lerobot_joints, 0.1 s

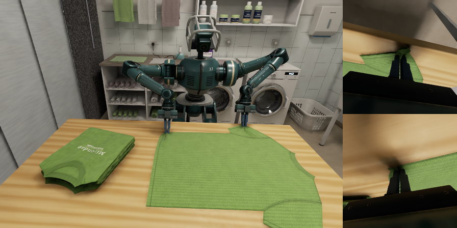R joints 112 48 -122 117 -110 61 -106, 492 -207 17, 44 0 -90, 0 100 0, 5. L joints -36 129 20 138 65 -46 84, 391 257 17, 42 -1 -91, 1 100 0, 4. Torso joints 258. Base. Camera 1434 -165 621, -89 -2 -46, -3 100 2
{"right_j1.pos": 111.9, "right_j2.pos": 48.3, "right_j3.pos": -122.2, "right_j4.pos": 116.8, "right_j5.pos": -110.2, "right_j6.pos": 60.7, "right_j7.pos": -105.5, "right_grip.pos": 4, "left_j1.pos": -35.7, "left_j2.pos": 128.6, "left_j3.pos": 19.9, "left_j4.pos": 137.7, "left_j5.pos": 65.5, "left_j6.pos": -46.1, "left_j7.pos": 84.3, "left_grip.pos": 4, "t1.pos": 257.7, "forward.pos": 0.0, "left.pos": 0.0, "turn_left.pos": 0.0}

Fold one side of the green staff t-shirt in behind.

{"right_j1.pos": 111.7, "right_j2.pos": 47.8, "right_j3.pos": -122.2, "right_j4.pos": 116.4, "right_j5.pos": -109.5, "right_j6.pos": 60.8, "right_j7.pos": -105.6, "right_grip.pos": 6, "left_j1.pos": -36.1, "left_j2.pos": 128.7, "left_j3.pos": 19.8, "left_j4.pos": 137.5, "left_j5.pos": 65.5, "left_j6.pos": -46.0, "left_j7.pos": 84.3, "left_grip.pos": 5, "t1.pos": 257.3, "forward.pos": -0.2, "left.pos": 0.0, "turn_left.pos": 0.0}
